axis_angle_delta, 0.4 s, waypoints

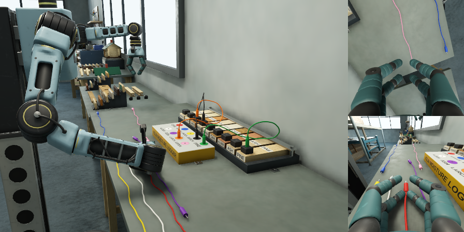R 294 -239 36, 6 96 -26, 100 -6 0, 14, tips 19 -15 131, 19 15 131, -19 9 130, -19 -9 130. L 440 367 228, -3 -8 -100, -91 42 0, 14, tips 19 15 131, 19 -15 131, -19 -15 131, -19 16 131. Base. Camera 83 -1169 419, 33 90 -27, 94 -35 -2

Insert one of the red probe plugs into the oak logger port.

right position: 0.7 1.0 8.9; rotation: -0.97 0.03 0.25 13.7; gripper: 1.4; thumb: 0.0 0.0 0.1; index: 0.0 0.0 0.0; middle: -0.1 -1.0 -0.4; ring: -0.1 1.1 -0.4
left position: 0.0 0.0 0.0; gripper: 1.3; thumb: 0.0 0.0 0.0; index: 0.0 -0.1 0.0; middle: 0.0 -0.1 0.0; ring: 0.0 0.0 0.0
base: 0.0 0.0 0.0
